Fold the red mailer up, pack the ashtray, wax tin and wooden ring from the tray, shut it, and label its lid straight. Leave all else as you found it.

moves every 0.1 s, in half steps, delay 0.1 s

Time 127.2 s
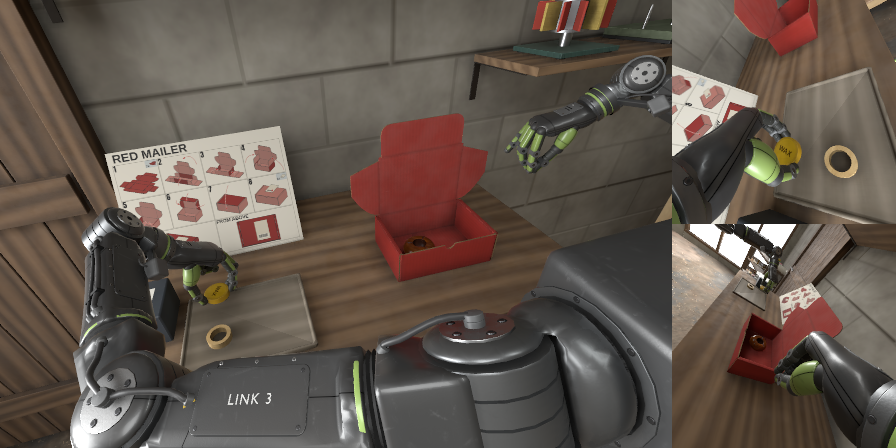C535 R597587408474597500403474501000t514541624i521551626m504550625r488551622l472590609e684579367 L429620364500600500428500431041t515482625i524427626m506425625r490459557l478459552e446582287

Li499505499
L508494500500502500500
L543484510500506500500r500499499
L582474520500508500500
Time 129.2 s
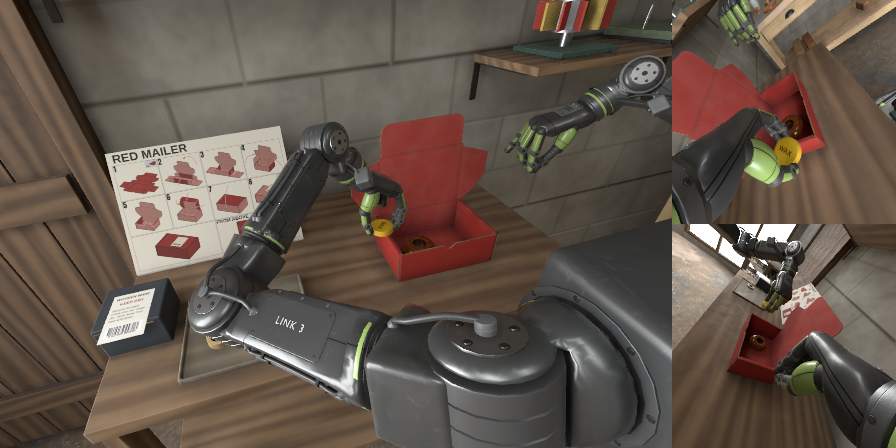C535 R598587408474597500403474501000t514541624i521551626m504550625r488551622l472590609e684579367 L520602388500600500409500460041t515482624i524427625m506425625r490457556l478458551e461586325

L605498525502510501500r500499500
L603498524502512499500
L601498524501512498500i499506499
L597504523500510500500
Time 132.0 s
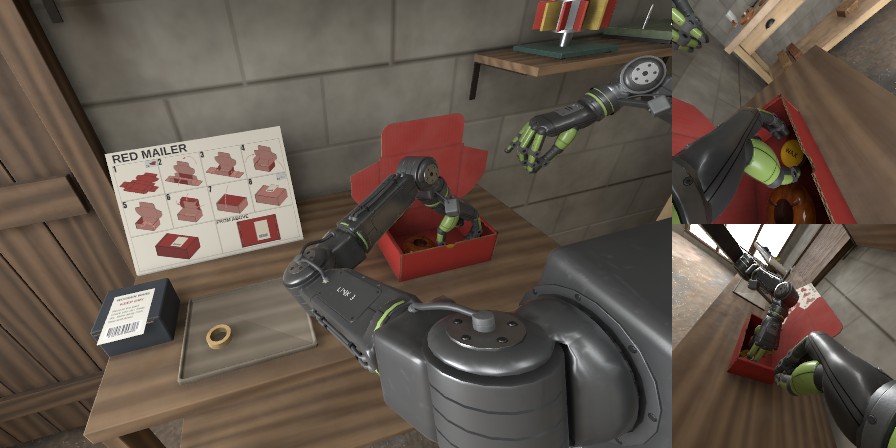C535 R598587408474596500404474501000t514541624i521551626m504550625r488551622l472590609e684579367 L559625398500600500404500473052t515487625i523420625m506419626r490459564l478461558e484597343

L499468498r500501501l501500502
L498450499r500501501
L497426497
L489412495t500501500i500499500r500500501
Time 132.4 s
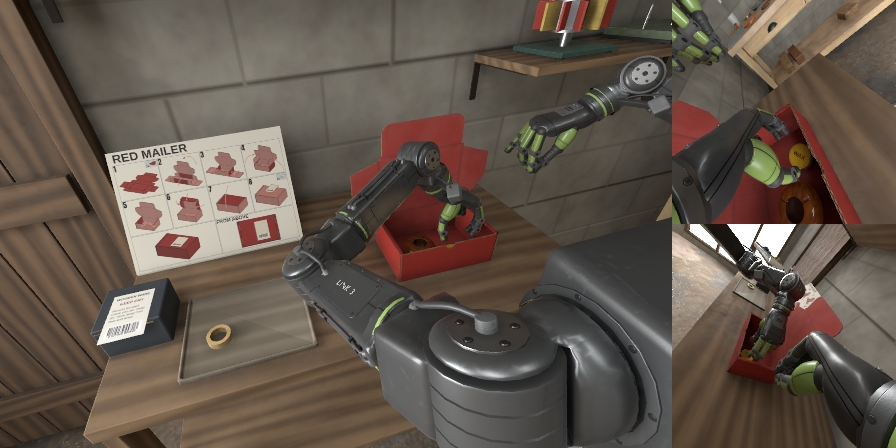C535 R598587408474597500403474501000t514541624i521551626m504550625r488551622l472590609e684579367 L559614398500600500404500473052t515486625i523420625m506419626r490459565l479461559e484592346

L465424484500496500500r500500501
L437446472500492500500t500502500i500498500m500499500e451472476
L414472464501490502500
L403488459501490502500t500502500i500498500m500498500
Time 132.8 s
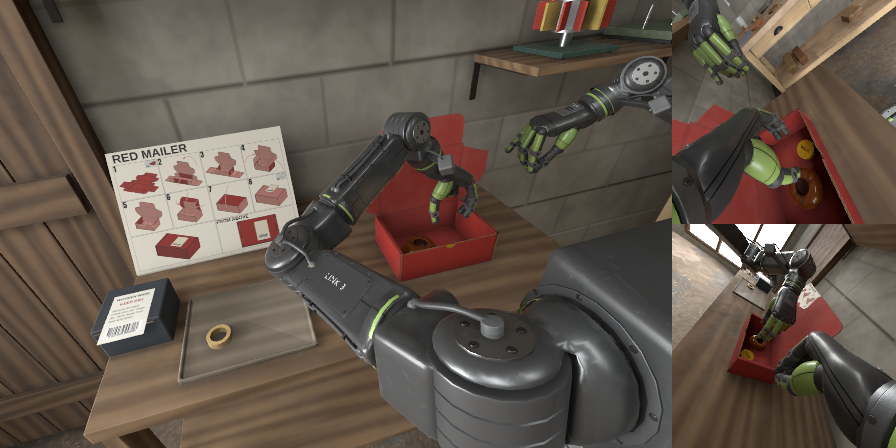C535 R598588408474597500404474501000t514541624i521551626m504550625r488551622l472590609e684579367 L547602394499600501405500468054t515488625i523418625m506419626r490459566l479461560e475586341

L400496456502490501500m500498500
L400496458502490501500t500503500i500498500m500497500
L402496458499490502500
L402496458499490502500t500503500i500498500m500498500
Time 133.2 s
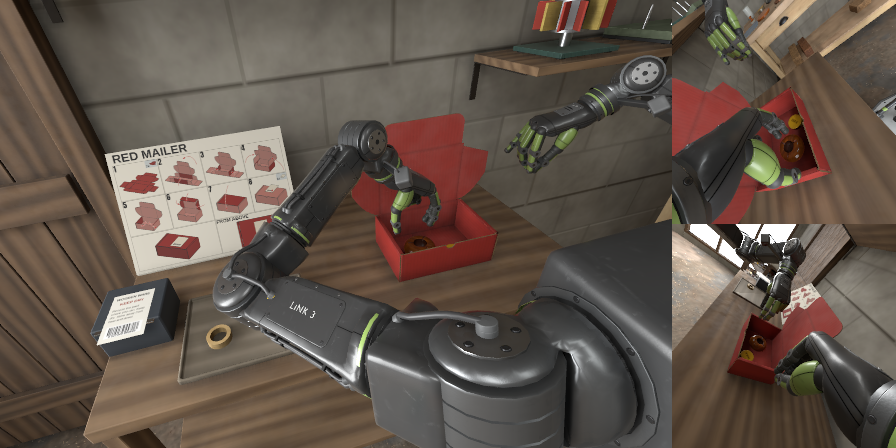C535 R598587408474597500404474501000t514541624i521551626m504550625r488551622l472590609e684579367 L526602385498600503408500461059t515490625i523416625m506416625r490460566l479461560e461587325

L400496456502488501500
L402496456502488501500t500502500i500498500m500498500
L402498458501490502500
L402500458501490502500i500498500e468476414
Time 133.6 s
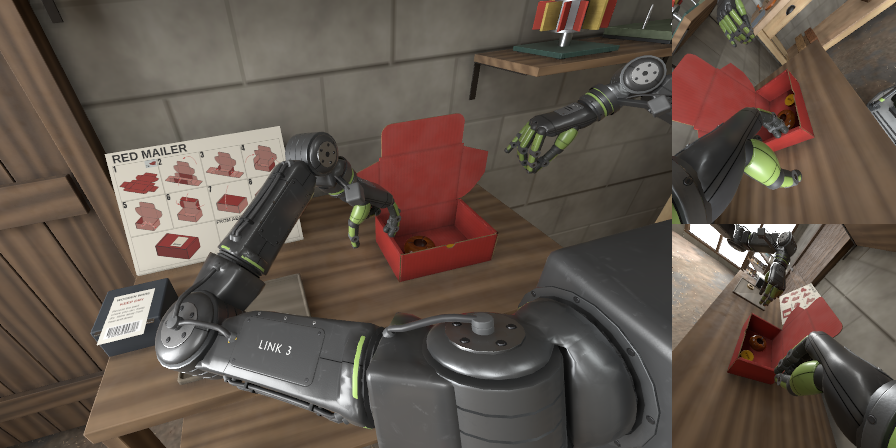C535 R597587408474596500404474501000t514541624i521551626m504550625r488551622l472590609e684579367 L504601376497600504412500453063t515492625i523414625m506414625r490460566l479461560e451585306

L403502459501490502500m500499500
L403506459501490502500
L403510459502488501500
L402514458502488501500
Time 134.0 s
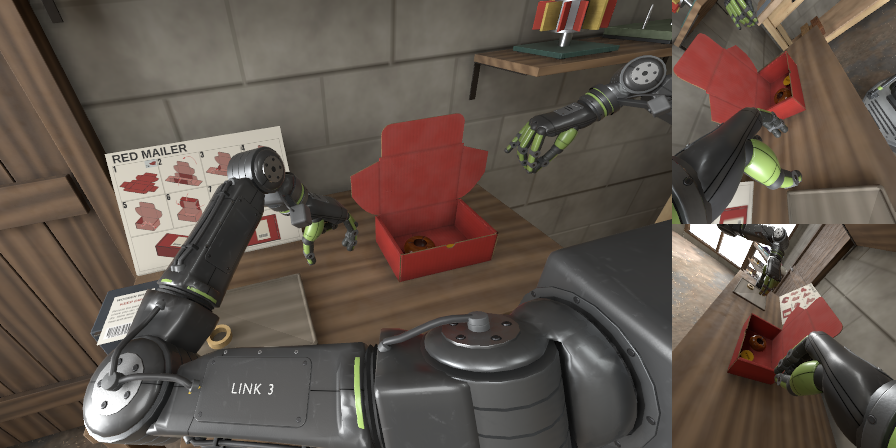C535 R597587408474597500403474501000t514541624i521551626m504550625r488551622l472590609e684579367 L483603367496600506416500446064t515493625i523413625m506413625r490460566l479461560e446580286

L404516457499490502500
L404516457499490502500
L403516459501490502500
L403516459501488502500
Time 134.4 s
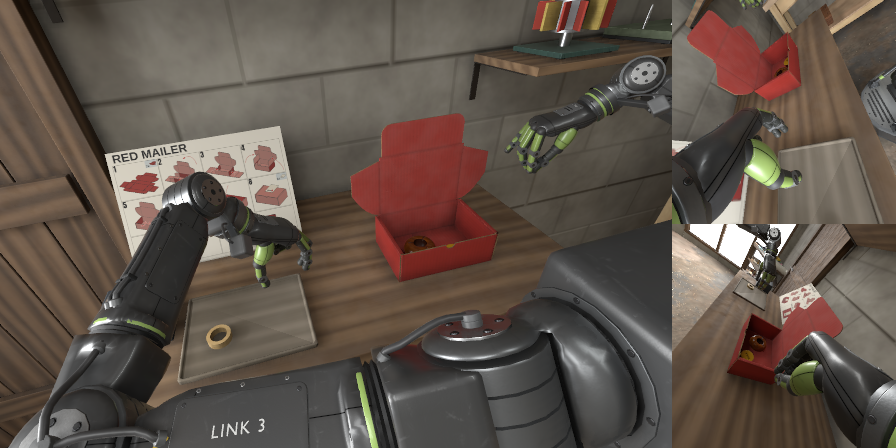C535 R597587408474597500403474501000t514541624i521551626m504550625r488551622l472590609e684579367 L462607358495600506420500440064t515493625i523413625m506413625r490460566l479461560e446572271

L406516458502488501500
L404516457502490501500
L403516459501490502500
L411516461501490502500
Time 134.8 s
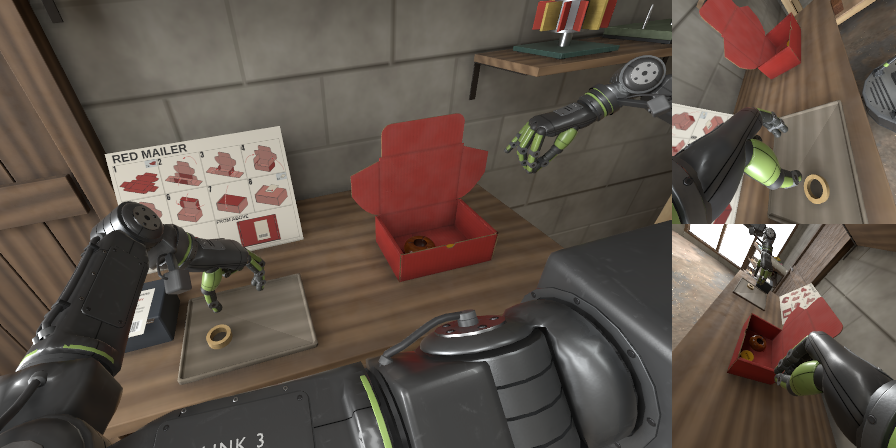C535 R597587408474597500403474501000t514541624i521551626m504550625r488551622l472590609e684579367 L440611350494600507426500433064t515493625i523413625m506413625r490460566l479461560e447566263

L447508475501494502500
hold
L502498499
hold
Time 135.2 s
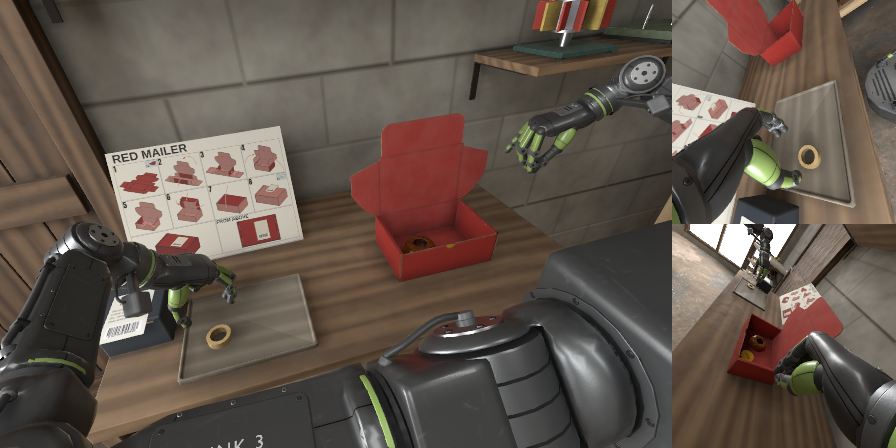C535 R597587408474597500403474501000t514541624i521551626m504550625r488551622l472590609e684579367 L433612347493599508427500431064t515493625i523413625m506413625r490460566l479461560e447564262

hold
hold
L502524499500498500500i500501500
L502548499i501500500
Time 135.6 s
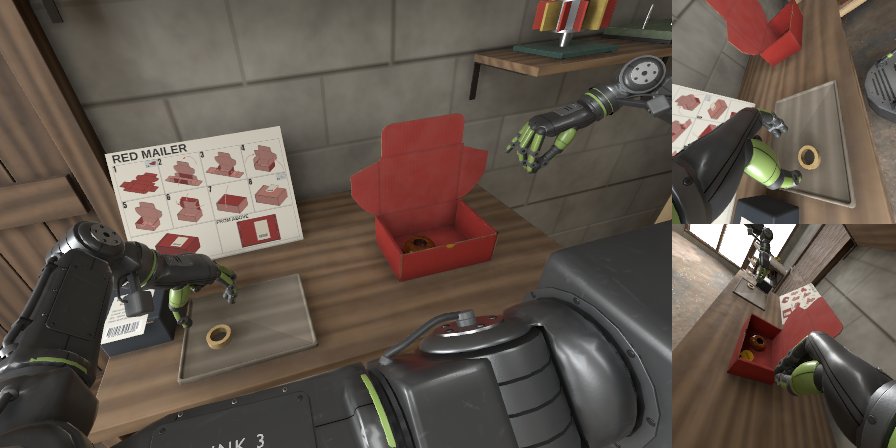C535 R597587408474597500403474501000t514541624i521551626m504550625r488551622l472590609e684579367 L433614347493599508428500431064t515493625i523413625m506413625r490460566l479461560e447564262

L501552498t500496500i500502500m500503500r500500499l500500499
L501544498t500498500i500503500r500501500l500501500
L502542499t500497500i500502500r500500499l500500499
L502542499t500498500i500503500m500502500r500500501l500500501
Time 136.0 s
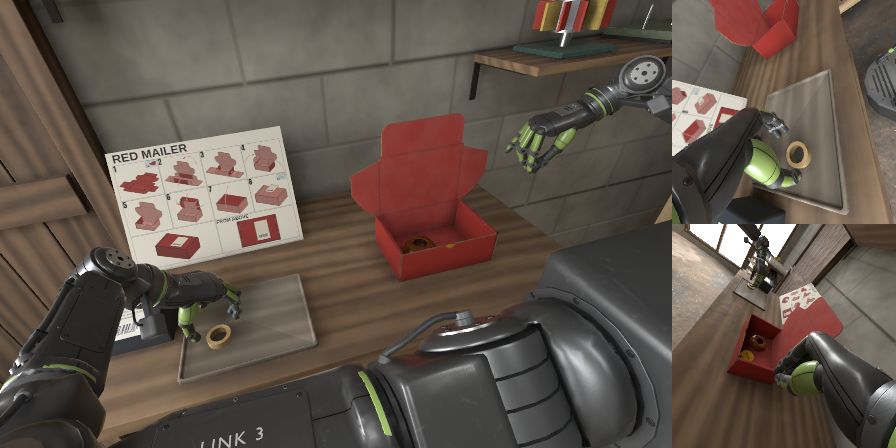C535 R597587408474597500403474501000t514541624i521551626m504550625r488551622l472590609e684579367 L433625347493599507428500431060t515490625i524416625m506416625r490460566l479461559e447566262

L502536499t500496500m500502500r500499500l500499500
L502528499t500499500r500500501l500500501
L502514499t500496500i500503500m500503500r500500499l500500499
Lt500501500i499500500m500501500r500501500l500501500
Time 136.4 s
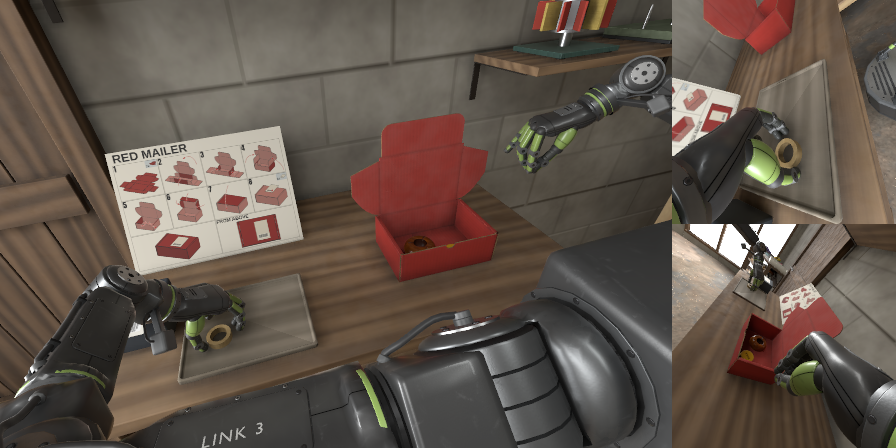C535 R597587408474597500403474501000t514541624i521551626m504550625r488551622l472590609e684579367 L433631347493599508428501431055t515488625i524418625m506418625r490460566l479461560e447567263

L501504498t500490500i500512500m500512500
Lt500489500m500512500r500500501
Li500512500m500512500
Lt500500499i500505500m500502499
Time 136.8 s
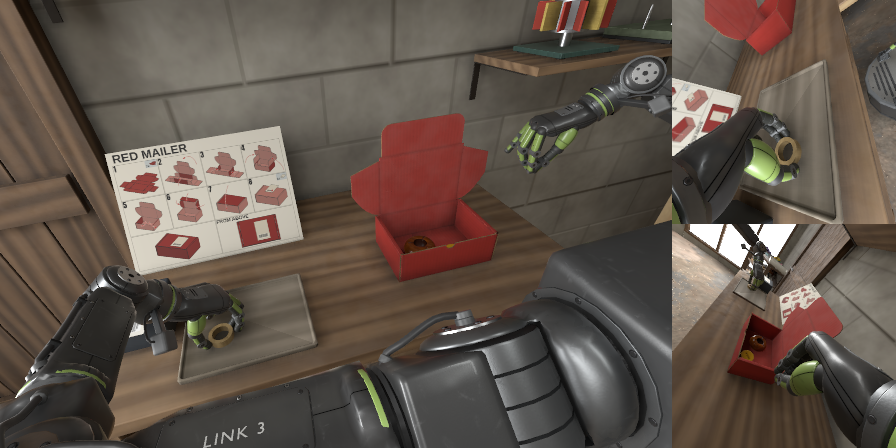C535 R598587408474597500403474501000t514541624i521551626m504550625r488551622l472590609e684579367 L433630347493599508428501431041t515482625i524426626m506426626r490460566l478462560e447567263

Lt500494499i500499500m500504498r500500499l501499499
Lt500488497i499501499m500506497r500500497l501499498
Lt501484497i499503499m500508498l501499497
Li499504499r500500497
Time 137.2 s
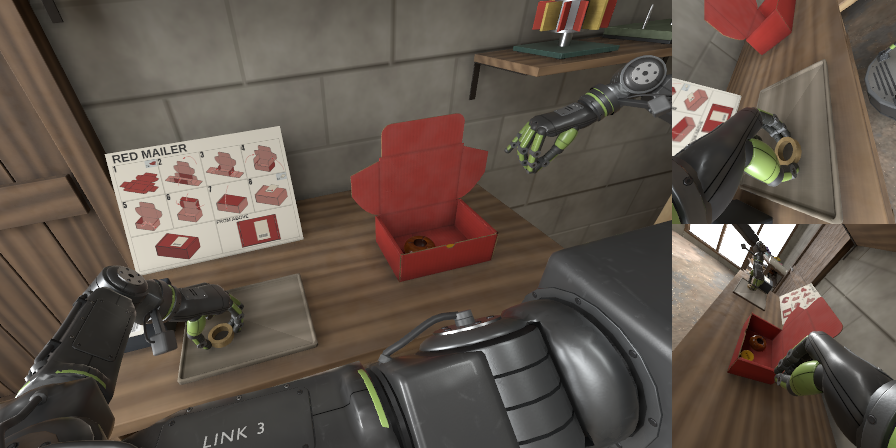C535 R597587408474597500403474501000t514541624i521551626m504550625r488551622l472590609e684579367 L433631347493599508428501431040t516480624i524425625m506426626r490460564l479461558e447567263

L501502498i500506499m500511497r500500497l500500498
L501498498t500487498r500500497l500500498
L499486498r500500497l500500498
L501470498r500500497l500499498
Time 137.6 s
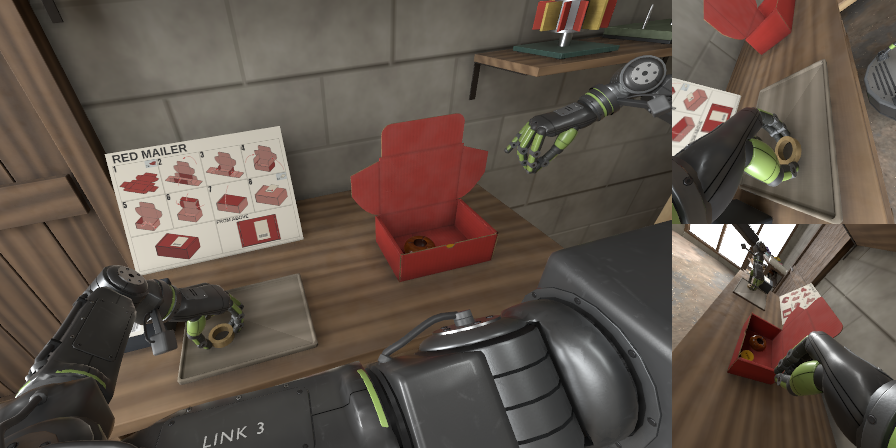C535 R597587408474597500403474501000t514541624i521551626m504550625r488551622l472590609e684579367 L433630347493599508428500431039t516481624i524426625m506426626r490460561l479460555e447567263

L502454501
L502444499t500485497i499504500r500499497l500499498
L501454498
L502474499
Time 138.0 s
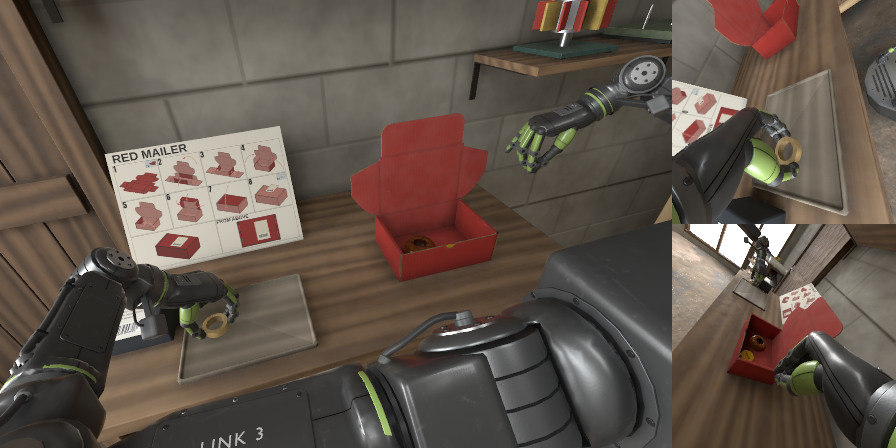C535 R597587408474597500403474501000t514541624i521551626m504550625r488551622l472590609e684579367 L433620347493599508428500431039t516481624i524426625m506426625r491459558l479459553e447565262

Lt499485497r499499499l500499498
hold
hold
L540486519500504500500r500499499
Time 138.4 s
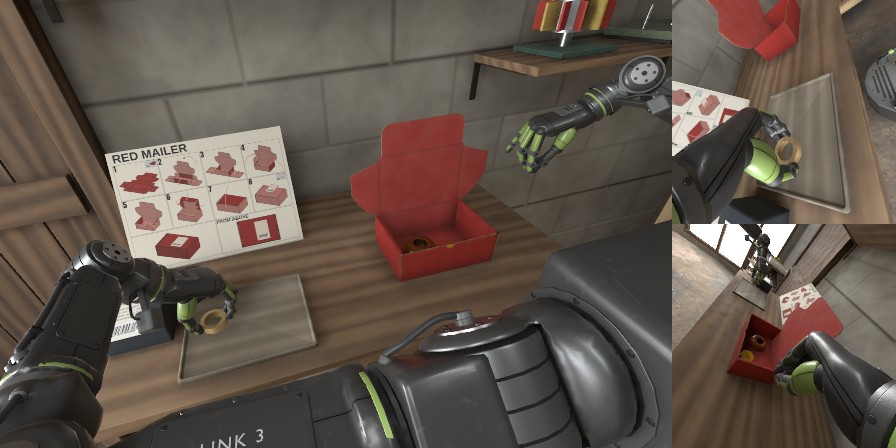C535 R597587408474597500403474501000t514541624i521551626m504550625r488551622l472590609e684579367 L433620347493599508428500431039t515481624i524426625m506426625r490458557l478458551e447565262

L581474539500508500500
L599468546500512500500
L599468546500512500500
L597468545500510500500
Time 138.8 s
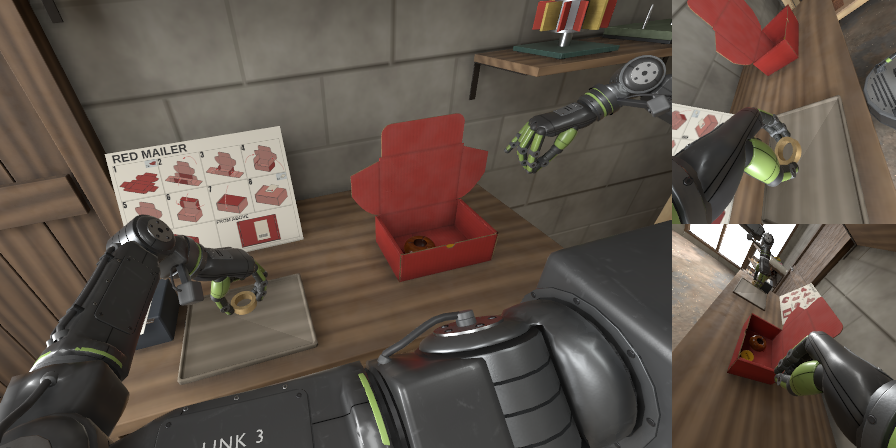C535 R597587408474597500403474501000t514541624i521551626m504550625r488551622l472590609e684579367 L452614356493599508423500436039t515481624i524426625m506426625r490458556l478458551e446569266

L597468545500510500500e493534548
L596470543502510501500
L598468544502512501500
L596470543501512498500
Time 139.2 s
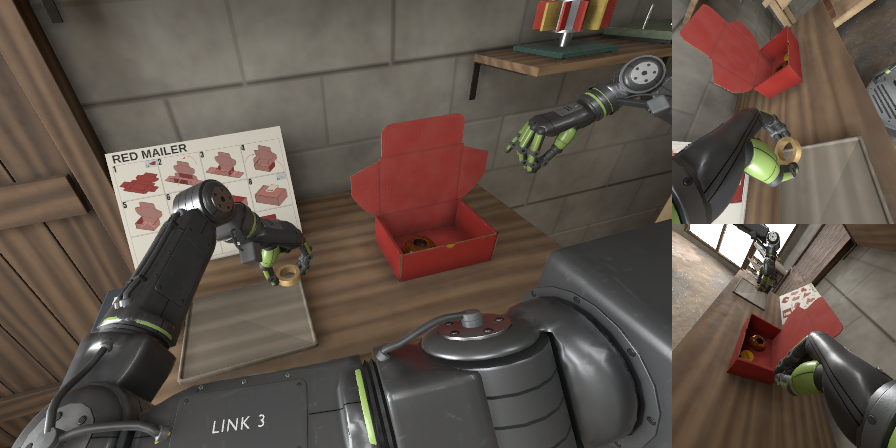C535 R597587408474597500403474501000t514541624i521551626m504550625r488551622l472590609e684579367 L473608366493599508418499443039t515481624i524426625m506426625r490458556l478458551e445577279

L597470545501510498500
L597476545500510500500
L598480544502512501500
L600484544502512501500
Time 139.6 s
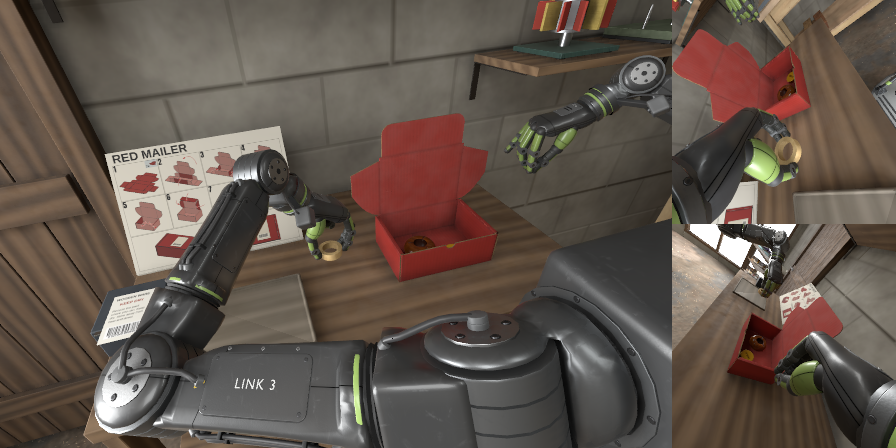C535 R597587408474597500403474501000t514541624i521551626m504550625r488551622l472590609e684579367 L494603376495599509414500450039t515481624i524426625m506426625r490458556l478458551e448584298

L600490544500510500500
L599494546501510498500e537506591
L597498545502512499500
L600498544502512501500
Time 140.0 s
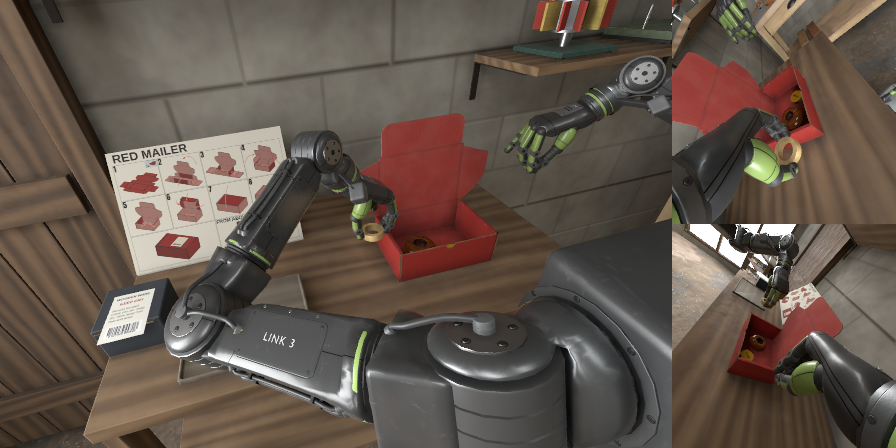C535 R598587408474597500403474501000t514541624i521551626m504550625r488551622l472590609e684579367 L515602386495599509410500457039t515481624i524426625m506426625r490458556l478458551e457586319

L598498544500510500500
L598498544501510498500
L598498544502512499500
L598498544502512501500
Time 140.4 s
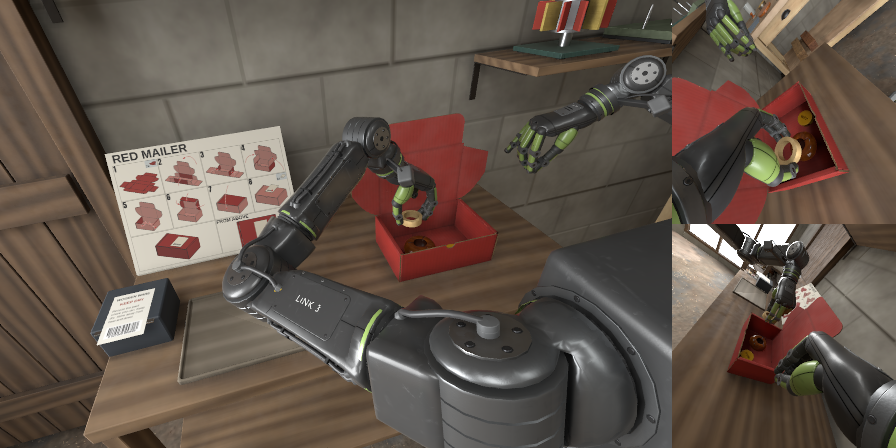C535 R598587408474597500403474501000t514541624i521551626m504550625r488551622l472590609e684579367 L537602396496600509406500465039t515481624i524426625m506426625r490458556l478458551e470586336

L595502545502510501500
L585520546502510499500t501486497r500499500
L569542544502508499500
L537570539
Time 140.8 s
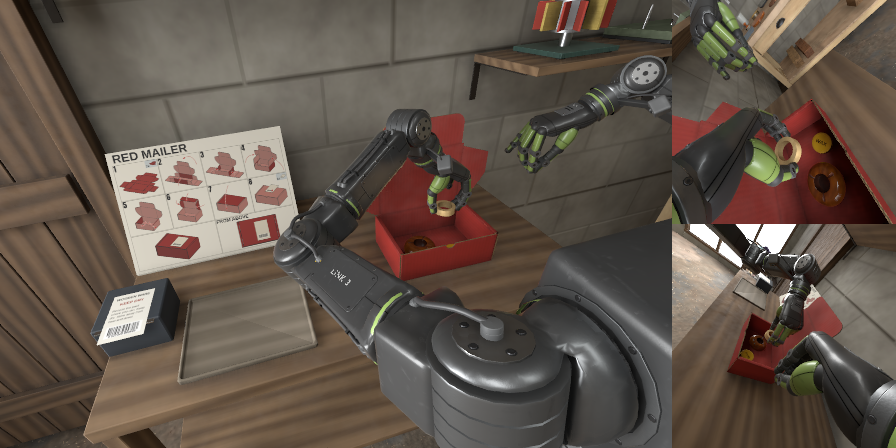C535 R598587408474597500403474501000t514541624i521551626m504550625r488551622l472590609e684579367 L556607407497599509404499472039t515481624i524426625m506426625r490457556l478458551e485587348

L509582529502502499500
L495570517
L493546509e503516497
L495534503
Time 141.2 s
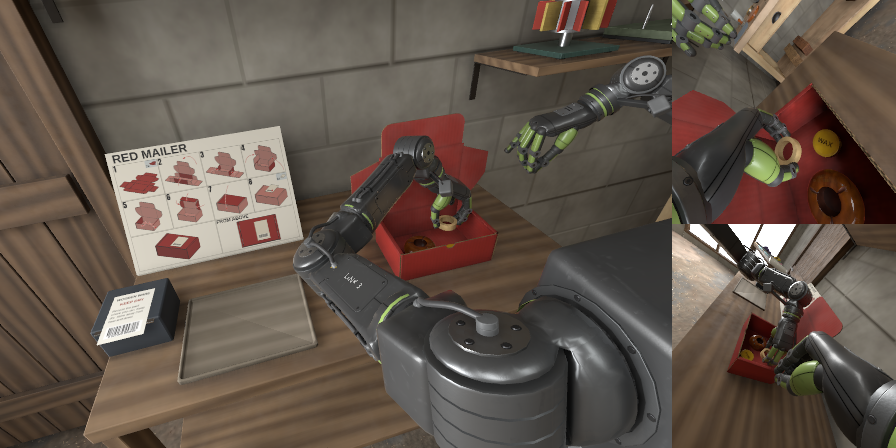C535 R597587408474597500403474501000t514541624i521551626m504550625r488551622l472590609e684579367 L557622412497599510404500473039t515481624i524426625m506426625r490457556l478458551e489593348

L496532499
L499536498500500500500
L499534498
L499524498
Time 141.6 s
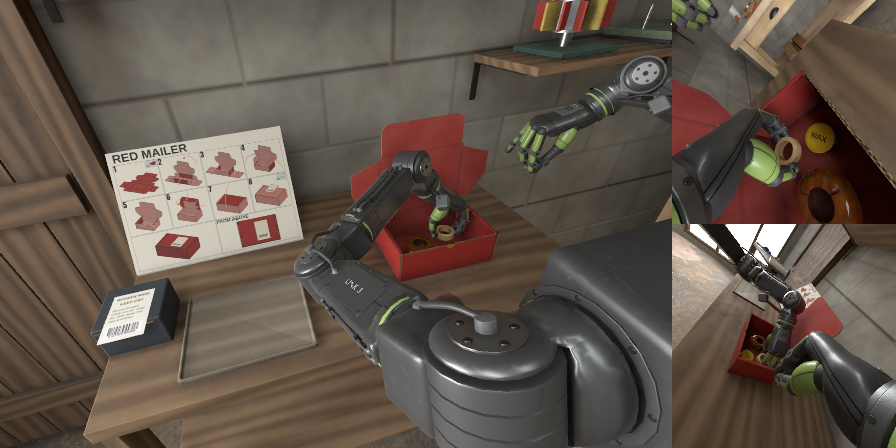C535 R598587408474597500403474501000t514541624i521551626m504550625r488551622l472590609e684579367 L557629412497599510404500473039t515481624i524426625m506426625r490457556l478458551e489597346

L499516498t500489498i500503499m499508498
Lt500496500i500501500m500503500
L499500498t500501500i500499500m500499500
Lt500503500i500496500m501497500
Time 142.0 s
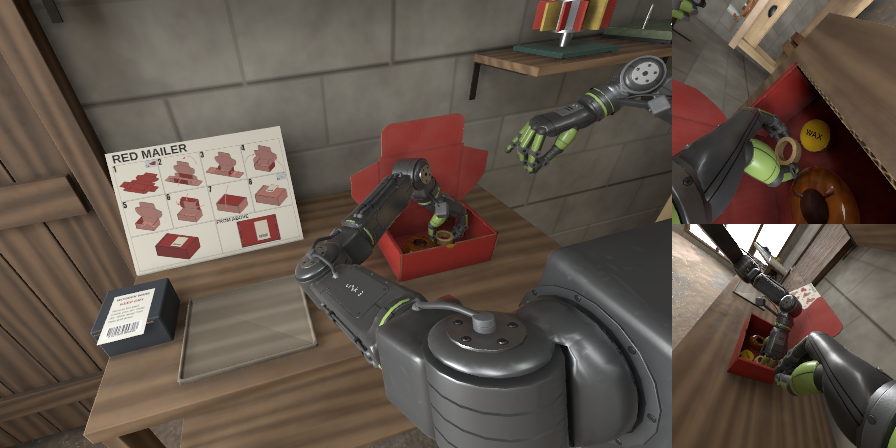C535 R598587408474597500403474501000t514541624i521551626m504550625r488551622l472590609e684579367 L557631412497599510404500472041t515482624i524426625m506426626r490457556l478458551e489598346

Lt500504500i500494500m500495500
Li500495500
Lm500496500
Li500498501
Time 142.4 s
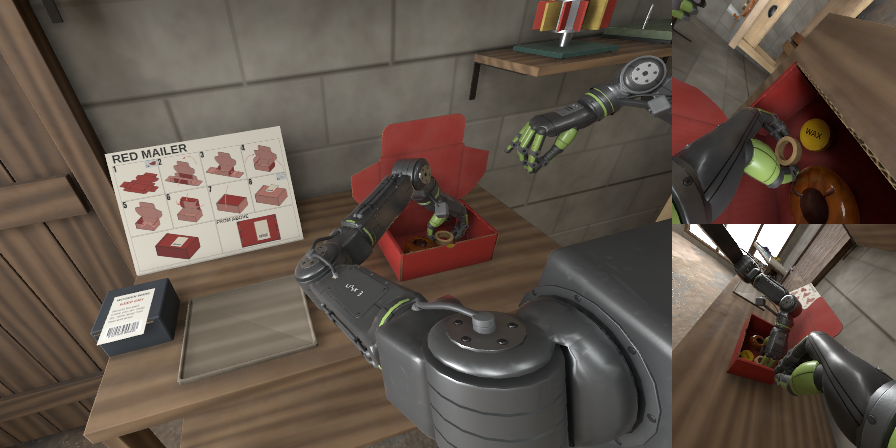C535 R598587408474597500403474501000t514541624i521551626m504550625r488551622l472590609e684579367 L556632412497599510404500472049t515485624i524421625m506422626r490457556l478458551e489598346

L499494498i500498500
L499474498m500498499
L501454498i500500499
L501458498i500501500
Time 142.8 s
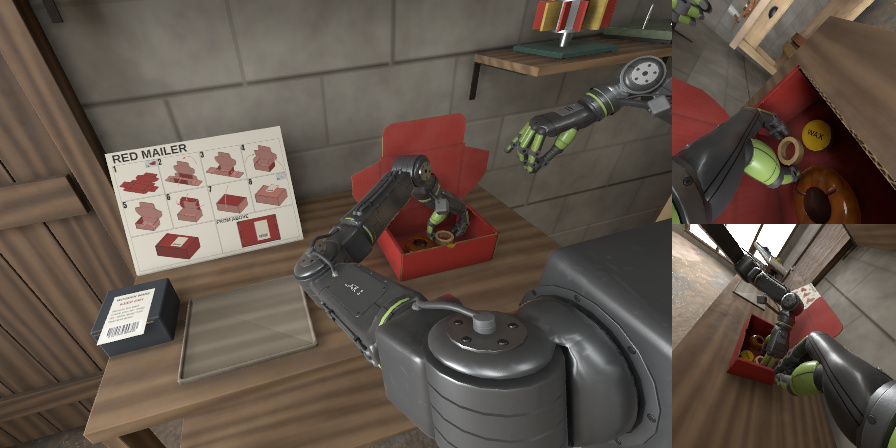C535 R598587408474597500403474501000t514541624i521551626m504550625r488551622l472590609e684579367 L556627412497599510404500472051t515486624i524420625m506420625r490457556l478458551e489596346

L499474496
L500470492
L501454488r500501502l500501502
L501428480m500501500r500503504l500501503
